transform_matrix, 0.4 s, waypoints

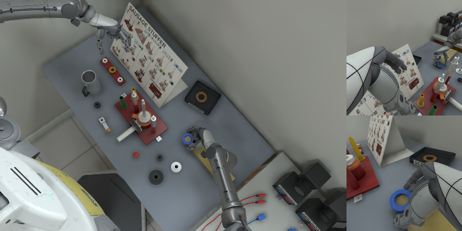R 574 -128 32, -38 52 -77, 82 57 -2, 42, tips 12 11 134, 16 90 136, 6 47 80, -11 44 71. L 575 296 338, -29 -41 -87, -81 58 0, 79, tips 11 -3 134, 26 -99 136, 7 -99 135, -11 -43 71. Base. Camera 236 -211 1340, 27 15 -95, 65 -76 7
right matrix: -0.430 0.820 -0.379 0.574 0.635 0.573 0.519 -0.128 0.642 -0.017 -0.766 0.032; gripper: 0.042; thumb: 0.012 0.011 0.134; index: 0.016 0.090 0.136; middle: 0.006 0.047 0.080; ring: -0.011 0.044 0.071
left matrix: -0.503 -0.814 -0.291 0.575 -0.704 0.581 -0.408 0.296 0.501 0.000 -0.865 0.338; gripper: 0.079; thumb: 0.011 -0.003 0.134; index: 0.026 -0.099 0.136; middle: 0.007 -0.099 0.135; ring: -0.011 -0.043 0.071
base: 0.000 0.000 0.000

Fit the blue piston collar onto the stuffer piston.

right matrix: -0.429 0.819 -0.380 0.574 0.636 0.573 0.516 -0.129 0.641 -0.020 -0.767 0.033; gripper: 0.036; thumb: 0.012 0.014 0.134; index: 0.016 0.082 0.136; ring: -0.011 0.044 0.070
left matrix: -0.503 -0.814 -0.291 0.576 -0.704 0.581 -0.409 0.297 0.502 -0.001 -0.865 0.338; gripper: 0.078; thumb: 0.010 -0.003 0.134; middle: 0.007 -0.098 0.135
